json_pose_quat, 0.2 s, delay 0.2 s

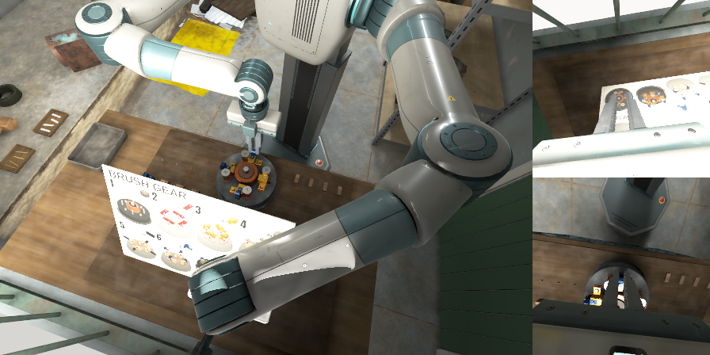R 411 86 105, 0 0 -100, -32 95 0, 11. L 750 300 164, 0 0 -100, 32 -95 0, 20. Base. Camera 729 333 746, -37 -23 -90, -58 81 3
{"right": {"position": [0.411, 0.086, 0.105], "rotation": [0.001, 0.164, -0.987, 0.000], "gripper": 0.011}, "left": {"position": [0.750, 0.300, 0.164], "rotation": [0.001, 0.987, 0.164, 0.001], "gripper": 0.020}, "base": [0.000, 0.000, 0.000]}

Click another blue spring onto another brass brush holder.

{"right": {"position": [0.412, 0.087, 0.108], "rotation": [0.001, 0.165, -0.986, 0.000], "gripper": 0.000}}
